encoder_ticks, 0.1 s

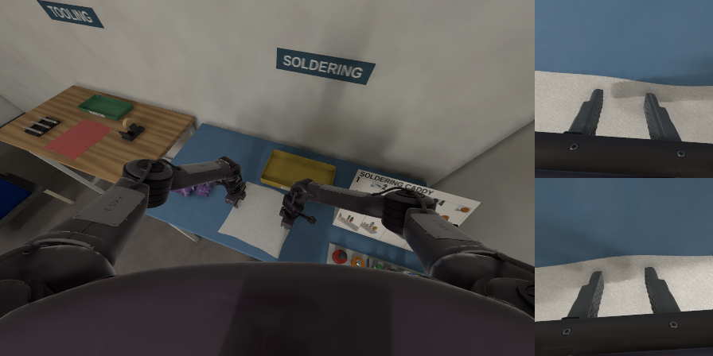R joints 47 23 -92 71 -56 -30 62, 402 -98 28, 0 -1 -100, -92 39 -1, 46. L joints 62 12 -115 46 -49 -1 17, 506 145 26, 0 0 -100, 92 -39 0, 46. Torso joints 947. Base. Head 0 57. Camera 128 0 844, 54 0 -84, 0 -100 0
2580,2310,999,2854,1416,1701,2758,46,2750,2188,740,2577,1488,2035,2243,46,947,0,0,2048,2049,2700

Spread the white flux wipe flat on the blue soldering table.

2568,2294,991,2818,1444,1708,2735,46,2730,2167,734,2532,1503,2046,2229,46,947,0,0,2048,2049,2700
